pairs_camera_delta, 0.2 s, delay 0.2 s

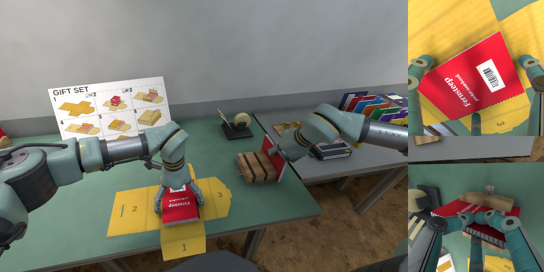R 261 60 647, -10 37 92, -35 85 -38, 6, tips 0 -11 145, 8 2 143, -12 8 147. L -83 194 604, 0 78 63, -19 -61 77, 141, tips 0 78 147, 68 -39 147, -68 -39 147. Base. Camera 552, 0 -78 -62

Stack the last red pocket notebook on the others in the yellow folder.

R: position x=+0 y=-1 z=-1 rotation rx=+0.1 ry=+0.0 rz=-0.1 grip=-6 thumb thumb_x=+0 thumb_y=+9 thumb_z=-5 index index_x=-9 index_y=+2 index_z=-4 middle middle_x=+18 middle_y=-13 middle_z=-12 | L: position x=-5 y=-17 z=-17 rotation rx=-1.1 ry=-0.9 rz=-1.3 grip=-1 thumb thumb_x=+0 thumb_y=+0 thumb_z=+0 index index_x=+0 index_y=+0 index_z=+0 middle middle_x=+0 middle_y=+0 middle_z=+0 | base forward=+0 left=+0 turn_left=+0.0
